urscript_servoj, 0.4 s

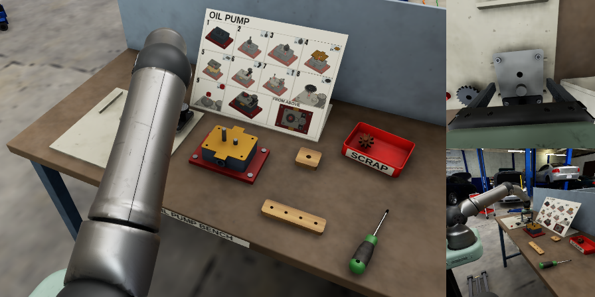R joints -14 67 26 56 -27 63 129, 660 302 38, 0 0 -100, 100 0 0, 110. Torso joints 588. Camera -47 -217 741, 64 31 -70, 43 -90 -1
servoj([-0.2526, 1.1655, 0.4559, 0.9700, -0.4734, 1.0975, 2.2493])
rq_move(1)
set_torso([0.588])

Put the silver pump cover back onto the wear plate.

servoj([-0.2545, 1.1757, 0.4512, 0.9699, -0.4740, 1.0849, 2.2499])
